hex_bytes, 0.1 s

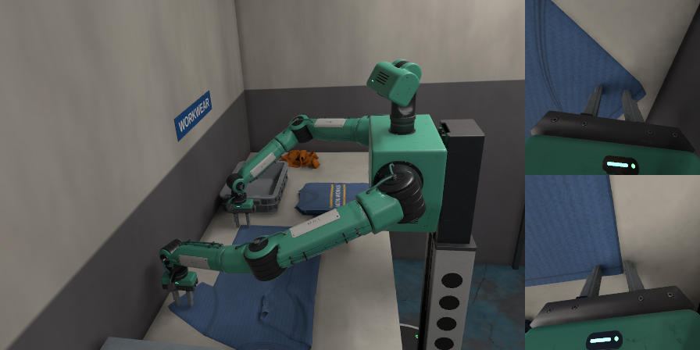R -174 999 1607, 3 100 -1, -98 4 20, 40. L -359 995 1124, 0 100 -1, -98 0 19, 36. Base. Camera 1016, -4 43 90, 100 9 0

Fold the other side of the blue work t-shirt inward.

804801812800800800A327FF800814800800800ABF800800800
